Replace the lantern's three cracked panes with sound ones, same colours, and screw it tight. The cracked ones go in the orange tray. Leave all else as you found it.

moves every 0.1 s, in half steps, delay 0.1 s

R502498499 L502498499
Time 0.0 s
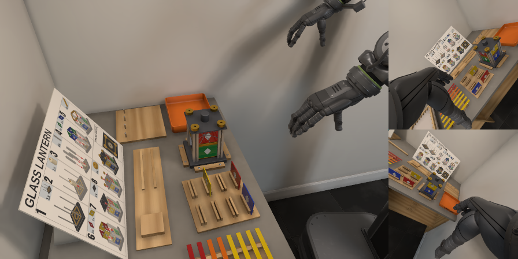C539 R585591468500600500400500500081t513490603i518589604m503590605r489590602l476588586e656533526 L563596371500600500600500500081t513510603i518411604m503410605r489410602l476412586e638543315

Lm500501500
Li498500500m500516499r500509501l500502501
R503500501 Li497500500m500537488r500536496l502520506
Li496500500m501548468r502554473l505545497
Li497500500m502537463r502545457l506552474
Lm502517472r502522461l504534460
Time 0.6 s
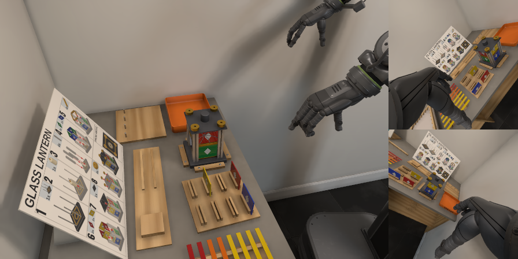C539 R585591468500600500400500500081t513490603i518589604m503590605r489590602l476588586e656533526 L563596371500600500600500500065t513510603i514411604m504455585r490456589l479445590e638543315

Li499500500r501504479l502512467
Lm500501494l500501487
Lm500500496l501500498
L504498499r500500498l500500498
L503496489503496501500l501500498
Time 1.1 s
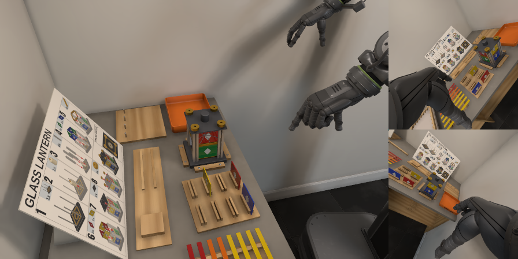C539 R585591468500600500400500500081t513490603i518589604m503590605r489590602l476588586e656533526 L563596371500600500600500500061t513511603i513411604m505464563r492467558l482468553e638543315

L501490472509488501500l500500499
L500482449515478501500r500500499l500499499e530504477
L502474428521470501500e546506468
L506470408530462501500e558514460
L509470394539454502500r500499499e570526450
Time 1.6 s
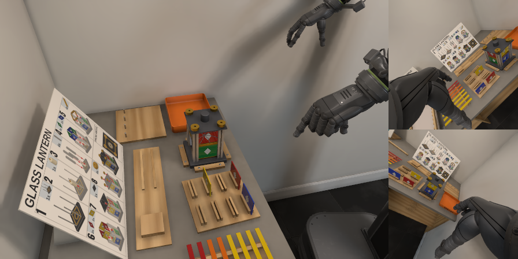C539 R585591468500600500400500500081t513490603i518589604m503590605r489590602l476588586e656533526 L562593362499600510599500513061t513511603i513411604m505463563r492467556l482467550e642544311

L515474384549448503500e578542443
L520480380559446502500e581558440
L523490383571446500500e581578440
L525502395582446499500e576596444
L521516415592450497500e562618450
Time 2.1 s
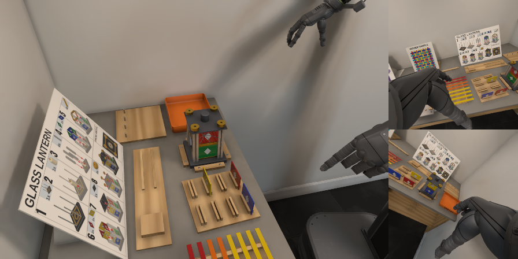C539 R585591468500600500400500500081t513490603i518589604m503590605r489590602l476588586e656533526 L565588339487587548587487547061t513511603i513411604m505463563r492466555l482467550e659554299

L511530444597460495500e541638459
L496542476597474494500e516646472
L479548513589490496500e483650487
L463552548573508499500e453644505
L448550586551526509500e423632521
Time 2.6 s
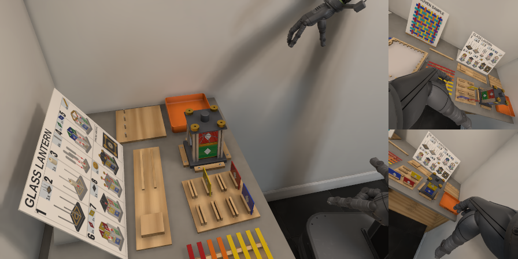C539 R585591467500600500400500500081t513490603i518589604m503590605r489590602l476588586e656533526 L565594331474538589575450544061t513511603i513411604m505463563r492466555l482467550e667583291

L437546624529542518500e393614539
L432534659509554529500e370582553
L434520690493562538500e356554568
L444502714481568544500e347516579
L459488730472570549500e346482590
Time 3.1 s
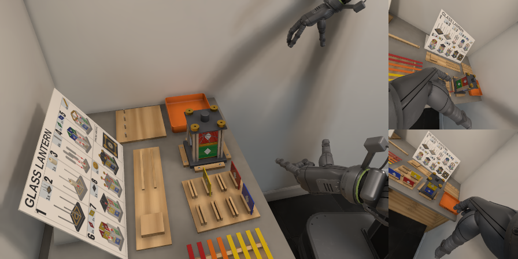C539 R585591467500600500400500500081t513490603i518589604m503590605r489590602l476588586e656533526 L552602362504522598591459506061t513511603i513411604m505463563r492466555l482467550e645606299

L479476732463572554500e353450598
L496472724455570557500e367430607
L509472707448566561500e384408609
L518476684444562560500e405390609
L521480655440558562500e428380608
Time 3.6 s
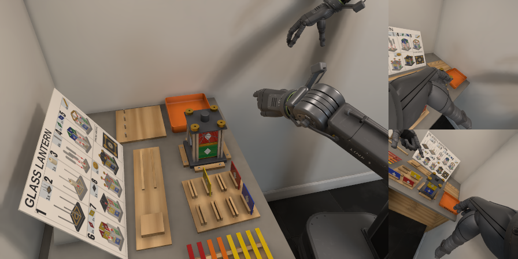C539 R585591468500600500400500500081t513490603i518589604m503590605r489590602l476588586e657533526 L549599409536557574592491462061t513511603i513411604m505463563r492466555l482467550e614596320

L518484625440552560500e449380603
L513486597441544559500e470382594
L507486572444538554500e484390587
L502486550449532550500e496402577
L499484534453526543500e504414570
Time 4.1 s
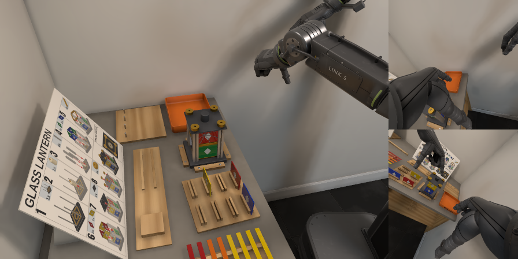C539 R585591468500600500400500500081t513490603i518589604m503590605r489590602l476588586e657533526 L551597432523593529573504432061t513511603i513411604m505463563r492466555l482467550e603571342

L497484522459522536500e510428558
L496484512468516530500e509444547
L496486506476510523500e509460533
L498490501485506513500e505476522
hold
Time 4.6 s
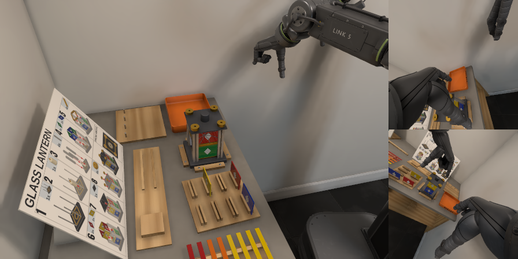C539 R585591468500600500400500500081t513490603i518589604m503590605r489590602l476588586e657533526 L549595435502600502563500422061t513511603i513411604m505463563r492466555l482467550e604556354

hold
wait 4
L505498496
hold
hold
hold
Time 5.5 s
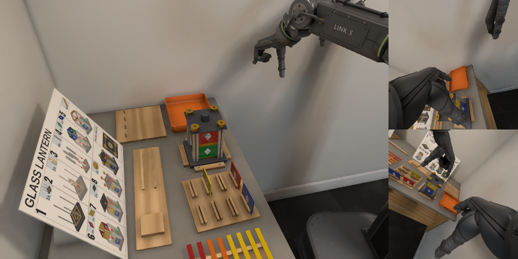C539 R585591468500600500400500500081t513490603i518589604m503590605r489590602l476588586e657533526 L549594435500600500562500422061t513511603i513411604m505463563r492466555l482467550e605554354

hold
B503502498
B511508491
B522517482
B533525473
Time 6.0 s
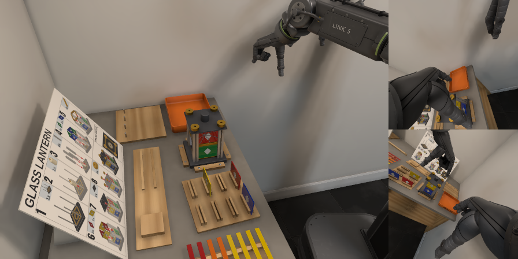C539 R584591469500600500400500502081t513490603i518589604m503590605r489590602l476588586e656532525 L548594436500600500561500421061t513511603i513411604m505463563r492466555l482467550e602554354

B542531467
B549535463
B551537461
B549535461
B544532464
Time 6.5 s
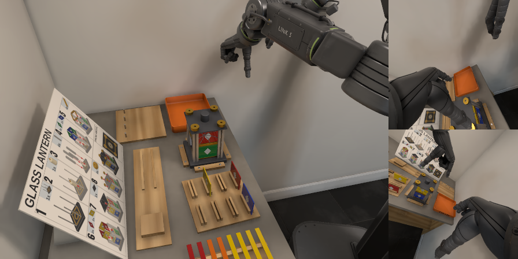C539 R565591464500600500401500514081t513490603i518589604m503590605r489590602l476588586e646532512 L525594437501600500550500414061t513511603i513411604m505463563r492466555l482467550e573555350

B537527470
B528520478
B516511487
hold
hold
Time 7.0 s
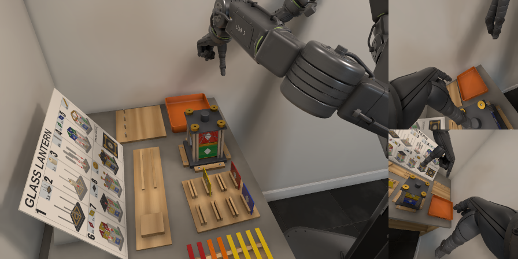C539 R554591464501600500403500523081t513490603i518589604m503590605r489590602l476588586e638533505 L511594440501600500543500410061t513511603i513411604m505463563r492466555l482467550e549554349

hold
hold
hold
hold
hold
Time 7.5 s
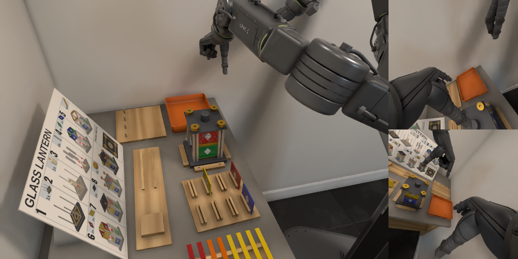C539 R555591465500600500403500523081t513490603i518589604m503590605r489590602l476588586e638532505 L513594441500600500543500410061t513511603i513411604m505463563r492466555l482467550e549554350

hold
hold
hold
hold
hold
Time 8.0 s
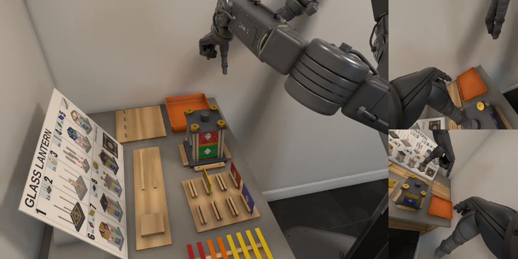C539 R555591465500600500403500523081t513490603i518589604m503590605r489590602l476588586e638533505 L513594441500600500543500410061t513511603i513411604m505463563r492466555l482467550e549554349

R501502497 L501502497
R503512497e497514499 L503512497e499516503
R503530497e497532499 L503528497e499534503
R503548497e496548499 L503548497e499552503
R501562497e494554500 L501562497e498560501
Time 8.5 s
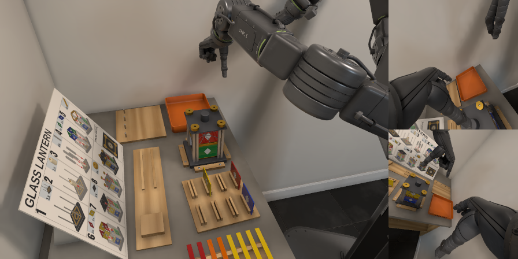C539 R555594465500600500403500523081t513490603i518589604m503590605r489590602l476588586e638534504 L513597440500600500543500410061t513511603i513411604m505463563r492466555l482467550e549556349

R501562497e494554500 L501564497e498560501
R501558497e496554499 L501558497e498558501
R501554497e496554501 L503554497e499556503
R504550499e498554501 L503550497e499556503
R504548499e498552501 L503548497e499554503
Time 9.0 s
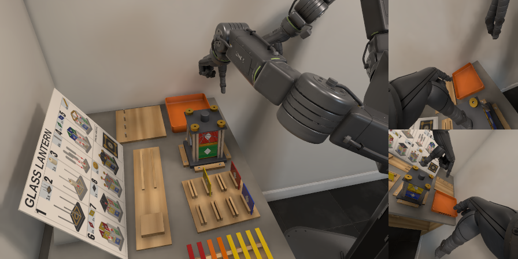C539 R555607465500600500403500523081t513490603i518589604m503590605r489590602l476588586e637546505 L513611440500600500543500410061t513511603i513411604m505463563r492466555l482467550e549568349

R501540497e499550498 L501540497e501548504
R501524497e499536498 L501524497e501534504
hold
hold
hold
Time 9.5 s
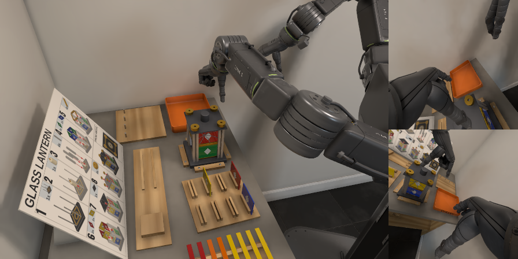C539 R555614465500600500403500523081t513490603i518589604m503590605r489590602l476588586e638555505 L513617440500600500543500410061t513511603i513411604m505463563r492466555l482467550e549577349

hold
hold
R508498512500504500500 L499510498t500496501i500504501
R516496530500512500500 L499518498t500490501i500510501
R533490563500522500500 L499526498t500489501i500510501
R546486588500532500500 L499526498t500487500i500512500
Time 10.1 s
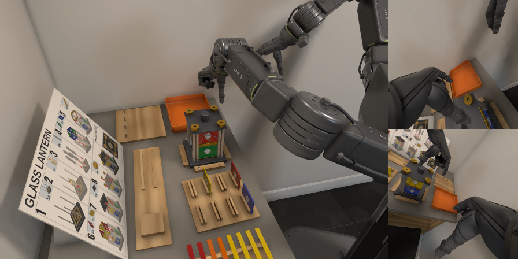C539 R557613468500600500404500526081t513490603i518589604m503590605r489590602l476588586e640556506 L512619440500600500543500410051t513504604i513418605m505463563r492466555l482467550e549578349

R553484605500538500500 L499518498t500488500i500513500
R554484607502538499500e574538520 Lt500488500i500513500
R544488589502532499500e563514500 Lt500494500i500505500
R533490563502524499500e549492484 L501500497t501479497i501519497m500500498r500500498l500500499
R519492534e529486484 Lt500498500i500504500m500500499r499500500l500501500
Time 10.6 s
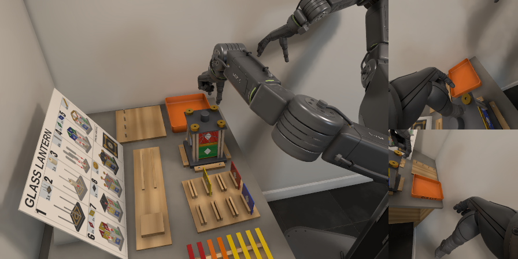C539 R566611489500600499413500549081t513490603i518589604m503590605r489590602l476588586e654565511 L512622441500600500543500410027t513489604i513434605m505463563r492466555l482467550e548580349

Re511490490 Lt500498500m500500501r500500501l500501500
Li499494501m500500501r500500501l500500501
hold
hold
L503498497
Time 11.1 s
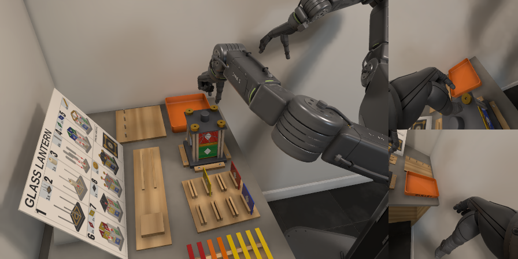C539 R568610492500600499415500553081t513490603i518589604m503590605r489590602l476588586e658564510 L512622441500600500543500410021t513484604i513437605m505463562r492466556l482467550e548580349

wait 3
R503498497
hold
hold
R503498497
hold
hold
L503510497
L506522498
L506538498
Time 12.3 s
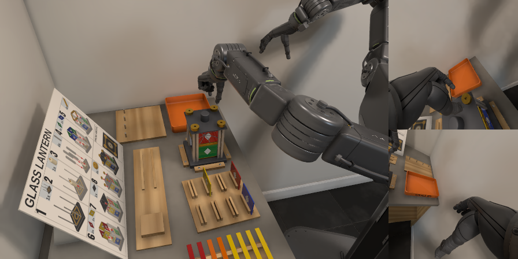C539 R568610492500600500415500553081t513490603i518589604m503590605r489590602l476588586e659564510 L512622441500600500543500410021t513484604i513437605m505463562r492466556l482467550e548580349

L506546498
L506544498501500502500
L506534498
L503520497
hold
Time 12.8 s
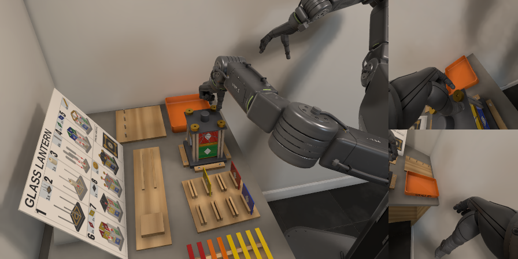C539 R568610492500600500415500553081t513490603i518589604m503590605r489590602l476588586e659564510 L513631441500600500543500410021t513484604i513437605m505463562r492466556l482467550e547583348

hold
hold
Lt500495500i500504500
hold
Lt500495500i500504500
Lt500496500i500504500
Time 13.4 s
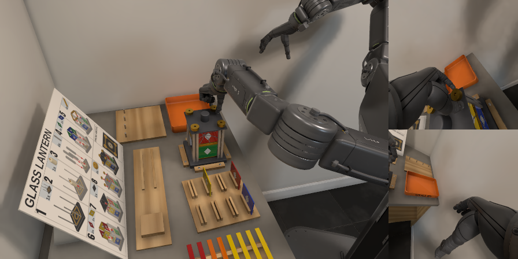C539 R568610492500600500415500553081t513490603i518589604m503590605r489590602l476588586e659564510 L513632441500600500543500410017t513481604i513440605m505463562r492466556l482467550e546583348

Lt500496500i500504500
Li500505500
Lt500497499i501504499
Lt501486496i502515496m500500498r500500498l501500498
Lt502475490i504525490m500500497
Lt503472488i505527488r500500497
L503498497500492500500t503472488i505528488m500500497l501500498e506486504
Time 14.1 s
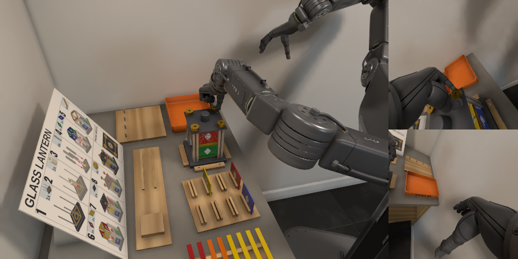C539 R568610492500600500415500553081t513490603i518589604m503590605r489590602l476588586e659564510 L513632441500600500543500410010t513476604i512444605m505463560r492466554l482467549e546583348

L501498497500476500500m500500497r500500498
L501498497500462500500r500500498l500500498
L501498497500454500500m500500497r500500498l500500498
L503498497500452500500
L501498497500450500500m500500497r500500498l500500498
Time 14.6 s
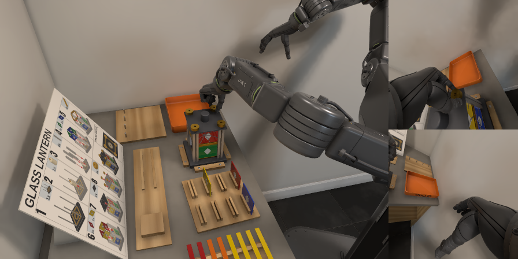C539 R568610492500600500415500553081t513490603i518589604m503590605r489590602l476588586e659564509 L513632441500600500561500421009t513476604i513444605m506463556r492466551l482467546e548578350

L501498497500450500500e521464531
L501498497500450500500
L501498497501460502500m500499499r500499498l500499499
hold
Lt501485496i502515496r500500499
